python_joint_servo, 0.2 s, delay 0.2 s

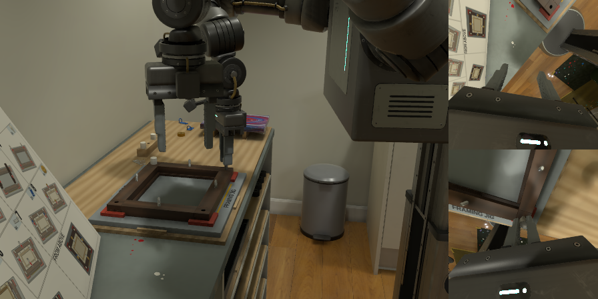R joints 97 19 -113 135 -71 -10 1, 354 -155 71, 0 0 -100, 37 -93 0, 14. L joints 132 33 -123 134 -61 19 112, 399 235 236, 0 0 -100, -96 -28 0, 62. Torso joints 801. Base. Camera 301 968 472, 5 -95 -32, -100 -5 1
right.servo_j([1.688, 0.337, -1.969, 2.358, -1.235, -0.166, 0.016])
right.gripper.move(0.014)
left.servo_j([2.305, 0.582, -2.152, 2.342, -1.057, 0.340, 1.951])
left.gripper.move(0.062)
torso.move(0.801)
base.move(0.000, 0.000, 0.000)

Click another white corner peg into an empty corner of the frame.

right.servo_j([1.677, 0.331, -1.998, 2.343, -1.213, -0.190, 0.000])
right.gripper.move(0.000)
left.servo_j([2.297, 0.580, -2.154, 2.342, -1.055, 0.331, 1.951])
torso.move(0.804)
